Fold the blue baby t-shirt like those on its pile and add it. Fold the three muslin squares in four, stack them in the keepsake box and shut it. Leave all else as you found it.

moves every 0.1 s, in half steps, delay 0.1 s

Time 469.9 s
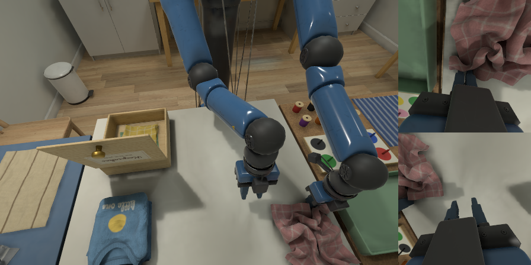C554 R533634293503598480400502494033e501595376 L582651291500600499401500487007e582574369

L464504515500500500497
L462504519
L462504519501500502508
L469504519
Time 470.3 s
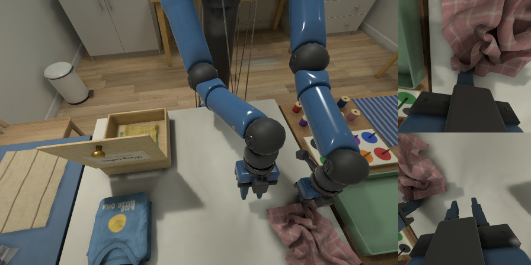C554 R533634293503598480400502494033e501595376 L575651294500600499401500487000e579581373

L476504521
L484498522502502499518
L497482522
L507462522501500502512
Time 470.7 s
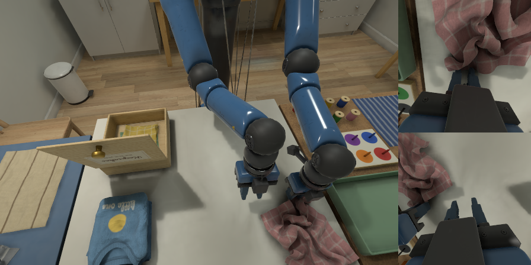C554 R533634293503598480400502494033e501595376 L570650298501600499401500488018e576587377

L510450523
L508456517
L504476509
hold
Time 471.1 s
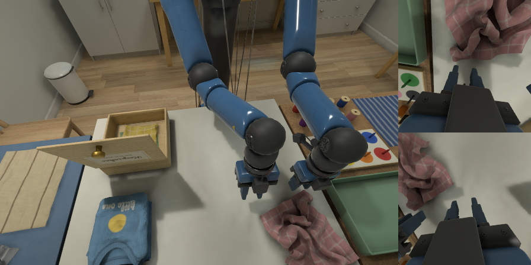C554 R533634293503598480400502494033e501595376 L572641302500600499401500488030e577592381

hold
hold
hold
L507510492
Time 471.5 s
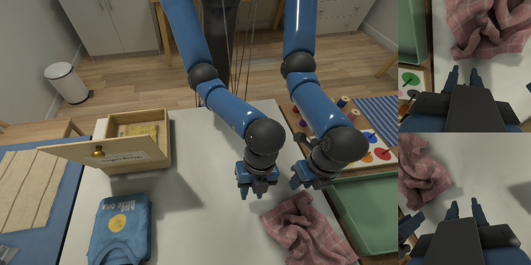C554 R533634293503598480400502494033e501595376 L572641302500600500401500488030e578592381

L513524485
L517530482
L513530485
L508526491
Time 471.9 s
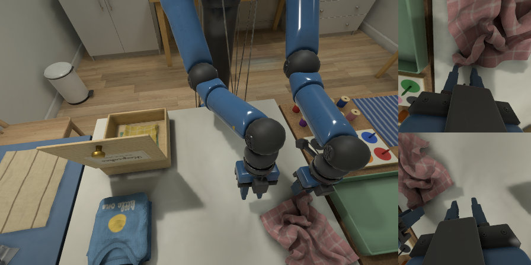C554 R533634293503598480400502494033e501595376 L575646299500600500401500488030e579590379

L505522496
L503518500
L501516502
L500510500
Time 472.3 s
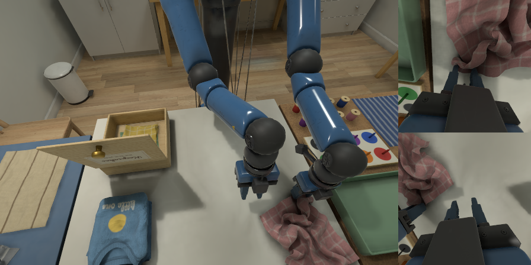C554 R533634293503598480400502494033e501595376 L576651298500600500401500488030e579588378

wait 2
L500506500500500500490
L500506500500500500490
L501506502500500500490
hold
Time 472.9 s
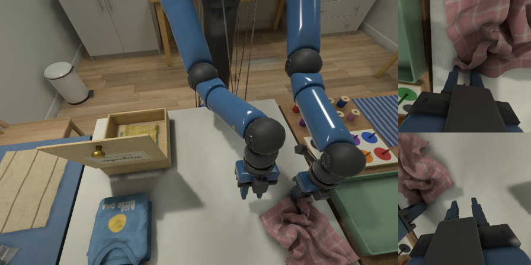C554 R533634293503598480400502494033e501595376 L576651298500600499401500488030e579588378

L498506501501500502490
L498506501501500502490
L498506501501500502494
L498506501501500502495
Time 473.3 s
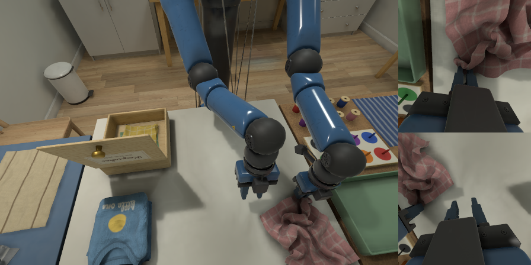C554 R533634293503598480400502494033e501595376 L576651298500600499401500487011e579588378

L500506503500500500495
hold
hold
hold
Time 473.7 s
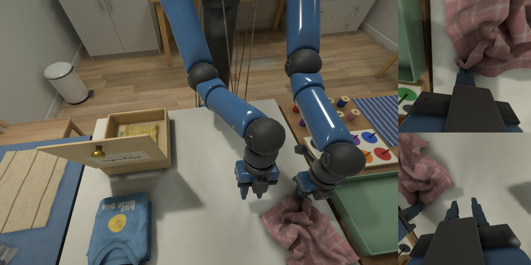C554 R533634293503598480400502494033e501595376 L576651298500600499401500487002e579589378

hold
hold
hold
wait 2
R501498502501494502500 L502486506496496501500
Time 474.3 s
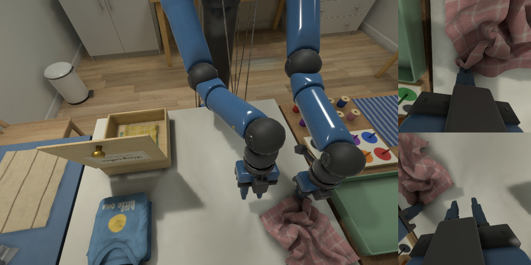C554 R533634293503598480400502494033e501595376 L576651298500600499401500487002e579589378

R501496504500486503500 L503466510490490500500
R500494507501482504500 L505450514484488499500
R500494510502482503500 L506442518484488499500
R500494510502482503500 L509440521484488499500
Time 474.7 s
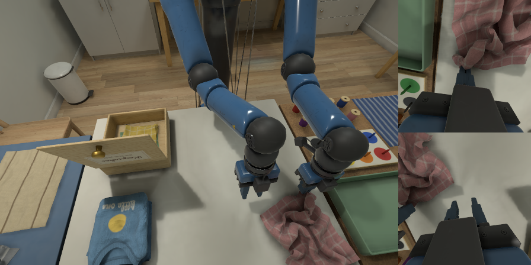C554 R533633294502598481401499484033e501596376 L577643300501600490402499481002e579595384

R499496508502482503500 L509442521486486501500
R502494509502482503500 L507444525484482502500
R502494509502482503500 L506444531482480503500
R500496510504482505500 L508444540481480505500
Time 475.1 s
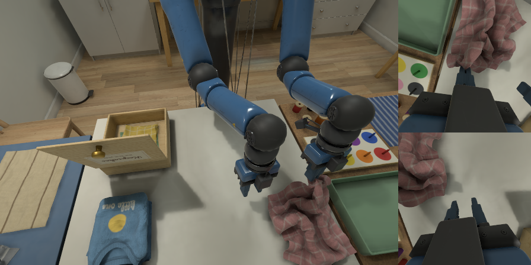C554 R533632296503599483404498471033e501596376 L578630305502597478405495469002e580602391

R500496510502482503500 L507442545481478505500
R502496509502482503500 L505446549481478505500
R503498508502482503500 L504452552481478505500
R504498505501480504500 L503466553481478505500
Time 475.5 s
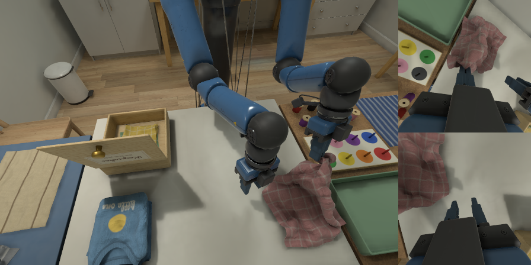C554 R533632297502599485409496459033e501596377 L580619314503594465410487458002e580609400

R506500505500478503500 L502480552484478505500
R512500506500476503500 L499496551492478506500
R515502506500476503500 L496510554502480509500
R518504507500476503500 L494524555506482511500
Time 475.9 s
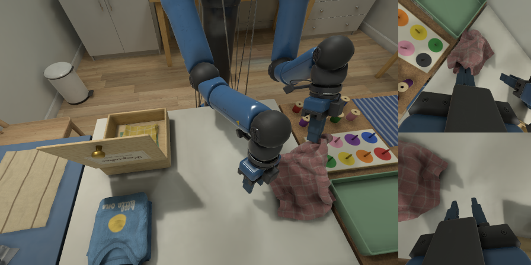C554 R535632299502599486418494443033e502596377 L580615327506590456421477444002e580615411

R520504507498476501500 L494534555507482510500
R523504507498476501500 L494538552507480510500
R523504507500476503500 L495538549507480510500
R522504506500474503500 L497542545510486507500
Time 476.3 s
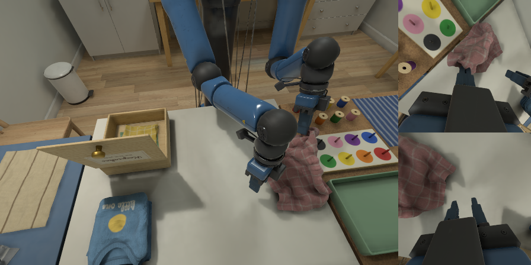C554 R540633300503599486430492429033e504596378 L579622339505592461432475432002e580619421

R522504506500474503500 L496544541515490506500
R522504506500476503500 L494548538516490505500
R520502503500476503500 L494550535515490503500
R515502503500476503500 L495544529514492505500
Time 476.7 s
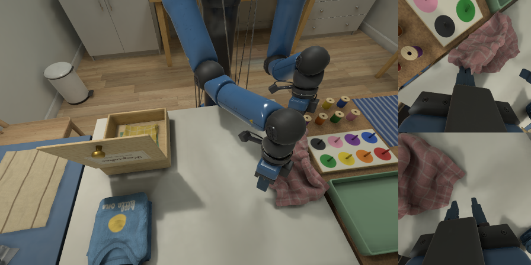C554 R545634301503599486446490417033e506595378 L577632348504596471439480424002e580622429

R511502504498478501500 L496536521512492506500
R507500502500486500500 L497522512
L499508506503498500500
L500500500
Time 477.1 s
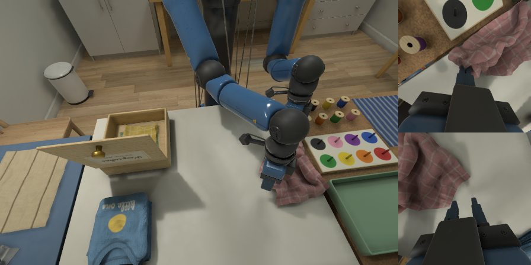C554 R547634302504599487457490410033e507595378 L577639352502598478443483420002e581622433

hold
hold
hold
R505504496499514498500 L488500497500508497500
R511508491499528496500 L474504495502516496500
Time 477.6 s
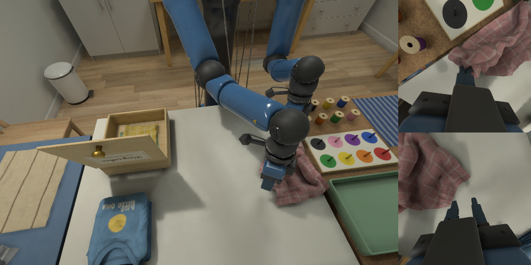C554 R547634302504599487457490410033e507594378 L577639351503598478443484420002e581622433

R517508489499532496500 L470506493502518496500
R516508488499532496500 L471504492500516497512
R514508489499534496500 L476502495500510500500
R514508489499534496497 L484500499500504500526
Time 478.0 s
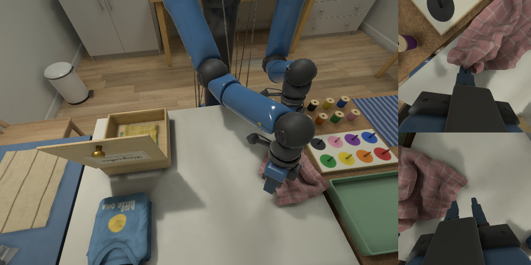C554 R550636300504599485438491422033e509592377 L571640350503598479433486427002e579622431

R517506489499532496500 L490498500
R516508491501532494500 L494496499
R514508489501532494500 L500484497495508496500
R514508489499532496500 L505470494488518494500
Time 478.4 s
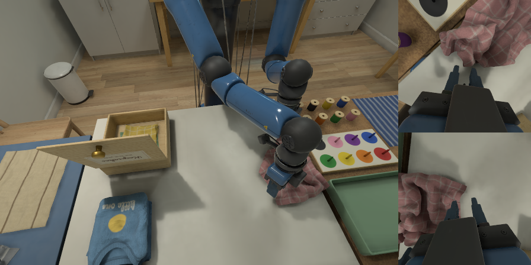C554 R553638297504599484420494441032e511589375 L568640350503598479432486428028e579622430

R516508491499532496500 L510456490486522491500
R516508491499532496500 L513446487486522491500
R514506489499532496500 L513448485486522491500
R516508488499532496500 L514458482487522493500
